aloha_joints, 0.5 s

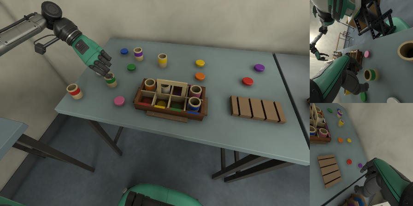R joints 126 82 -104 113 91 -61 -6, 519 -319 189, 9 -14 -99, 82 58 -1, 28, tips 15 17 124, 15 76 126, 7 44 74, -10 40 66, -21 39 60. L joints 75 66 -64 80 124 -91 -127, 508 319 73, 32 -28 -91, 65 76 0, 30, tips 15 -15 124, 15 -78 126, 7 -44 74, -10 -41 66, -21 -39 59. Torso joints 194. Base. Camera 158 20 429, 56 18 -81, 24 -97 -5
[1.311, 1.159, -1.113, 1.395, 2.157, -1.582, -2.223, 0.32, 0.015, -0.015, 0.124, 0.015, -0.078, 0.126, 0.007, -0.044, 0.074, -0.010, -0.041, 0.066, -0.021, -0.039, 0.059, 2.205, 1.423, -1.821, 1.967, 1.594, -1.071, -0.106, 0.29, 0.015, 0.017, 0.124, 0.015, 0.076, 0.126, 0.007, 0.044, 0.074, -0.010, 0.040, 0.066, -0.021, 0.039, 0.060, 0.194, 0.000, 0.000, 0.000]

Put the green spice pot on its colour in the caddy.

[1.286, 1.162, -1.117, 1.402, 2.152, -1.559, -2.239, 0.32, 0.015, -0.015, 0.124, 0.015, -0.078, 0.126, 0.007, -0.044, 0.074, -0.010, -0.041, 0.065, -0.022, -0.040, 0.059, 2.205, 1.423, -1.822, 1.966, 1.594, -1.071, -0.105, 0.30, 0.015, 0.017, 0.124, 0.015, 0.076, 0.126, 0.007, 0.044, 0.074, -0.010, 0.040, 0.065, -0.021, 0.039, 0.060, 0.194, 0.000, 0.000, 0.000]
